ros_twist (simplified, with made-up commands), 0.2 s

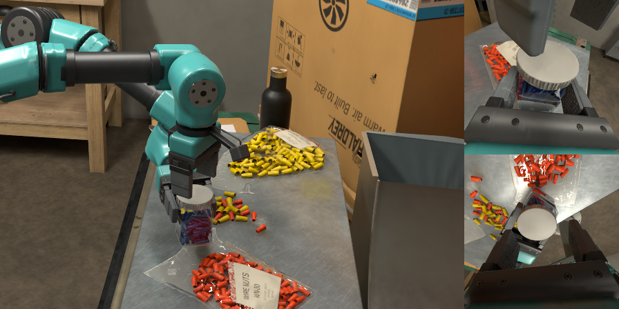R 753 -202 180, 0 0 -100, -49 -87 0, 75. L 751 -181 101, 29 -93 -21, -96 -29 -1, 63. Camera 764 -1351 893, 4 87 -50, 100 -2 5

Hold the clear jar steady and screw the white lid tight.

right_twist: {linear: {x: -0.062, y: -0.132, z: 0.138}, angular: {x: 0.00, y: 0.00, z: -0.16}}
right_gripper: {position: 0.075}
left_twist: {linear: {x: 0.064, y: 0.004, z: -0.002}, angular: {x: 0.07, y: -0.01, z: 0.30}}
left_gripper: {position: 0.054}
